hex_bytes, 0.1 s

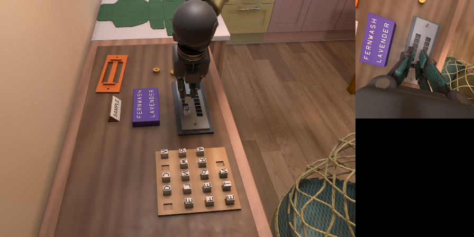R 30 459 589, -2 94 34, 100 -1 10, 15. Camera 555, 1 70 71, 100 -1 0

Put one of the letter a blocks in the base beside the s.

7F57F8857800800800E8F
